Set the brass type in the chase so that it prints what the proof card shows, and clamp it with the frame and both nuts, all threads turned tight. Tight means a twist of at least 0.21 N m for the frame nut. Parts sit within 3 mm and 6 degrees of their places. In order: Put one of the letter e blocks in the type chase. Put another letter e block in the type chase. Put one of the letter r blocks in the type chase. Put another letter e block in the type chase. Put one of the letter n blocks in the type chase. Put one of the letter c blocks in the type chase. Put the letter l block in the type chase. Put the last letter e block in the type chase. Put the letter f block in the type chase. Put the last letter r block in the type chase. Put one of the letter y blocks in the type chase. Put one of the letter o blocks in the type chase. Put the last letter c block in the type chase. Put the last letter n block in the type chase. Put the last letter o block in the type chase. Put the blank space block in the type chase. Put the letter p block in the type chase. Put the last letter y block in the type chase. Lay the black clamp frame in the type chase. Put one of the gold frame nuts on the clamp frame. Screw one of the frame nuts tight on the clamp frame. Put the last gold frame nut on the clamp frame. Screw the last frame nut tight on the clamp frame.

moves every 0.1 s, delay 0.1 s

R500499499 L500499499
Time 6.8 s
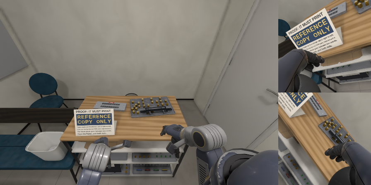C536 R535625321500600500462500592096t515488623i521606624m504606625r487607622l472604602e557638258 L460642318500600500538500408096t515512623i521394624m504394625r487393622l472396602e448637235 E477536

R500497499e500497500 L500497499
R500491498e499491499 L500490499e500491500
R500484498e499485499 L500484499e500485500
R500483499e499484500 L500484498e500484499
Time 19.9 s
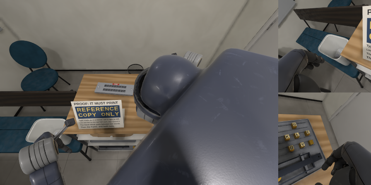C554 R570637368487599488573517567016t515525624i515568625m506544574r490540566l479539560e525628305 L411636277500600500588500453096t515512623i521394624m504394625r487393622l472396602e455631204 E438554

R500519498e500520500 L500520499e500519500
R500519499e500520500 L500520499e500520500
R500519499e500520500 L501519499e500520500
R501519499e500520500 L501519499e500520500
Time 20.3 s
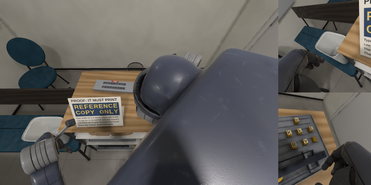C554 R570637368487599488573517567016t515525624i515568625m506544574r490540566l479539560e524628304 L411637277500600500588500453096t515512623i521394624m504394625r487393622l472396602e455631204 E438554

R501519499e500520500 L500519498e500520501
R500519498e500520500 L500520498e500520500
R500518498e500520501 L501518499e499520501
R500519499e500520500 L501519499e500520501
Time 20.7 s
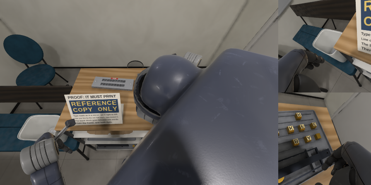C554 R570637368487598488573517567016t515525624i515568625m506544574r490540566l479539560e524629304 L411637277500600500588500453096t515512623i521394624m504394625r487393622l472396602e455632204 E438554

R501519499e500520500 L500519499e500520501
R501517499e501519501 L500518499e499520501
R500512499e502518504 L500512499e497519504
R500506499e502511503 L500506498e498511504
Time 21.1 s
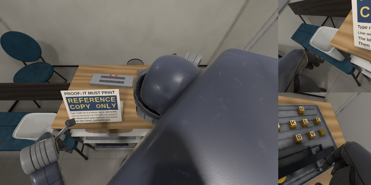C554 R570637368487598488573517567016t515525624i515568625m506544574r490540566l479539560e525628305 L411636277500600500588500453096t515512623i521394624m504394625r487393622l472396602e455631204 E438554

hold
L501499499
hold
hold
